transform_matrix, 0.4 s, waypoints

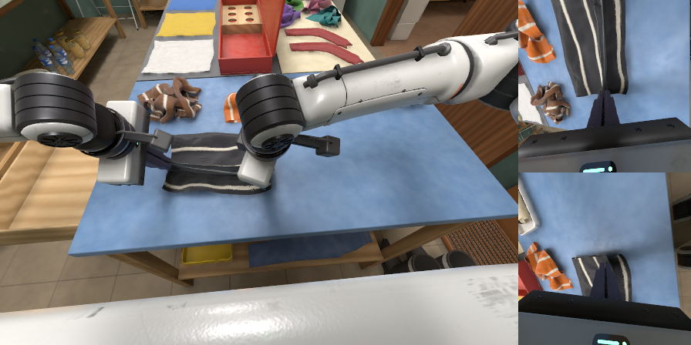R 422 -42 864, 40 -4 -91, -82 42 -38, 2. L 446 183 864, 41 -3 -91, -91 8 -41, 2. Base. Head -5 56. Camera 141 -6 1252, 56 -5 -83, -9 -100 0
right matrix: -0.397 -0.824 0.405 0.422 -0.907 0.418 -0.038 -0.042 -0.138 -0.382 -0.914 0.864; gripper: 0.002
left matrix: -0.086 -0.909 0.408 0.446 -0.996 0.079 -0.032 0.183 -0.003 -0.410 -0.912 0.864; gripper: 0.002
base: 0.000 0.000 0.000
head: -0.087 0.977

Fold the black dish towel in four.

right matrix: -0.307 -0.832 0.462 0.404 -0.944 0.328 -0.035 -0.041 -0.122 -0.447 -0.886 0.837; gripper: 0.001
left matrix: -0.086 -0.883 0.462 0.429 -0.996 0.077 -0.038 0.184 -0.002 -0.464 -0.886 0.837; gripper: 0.005
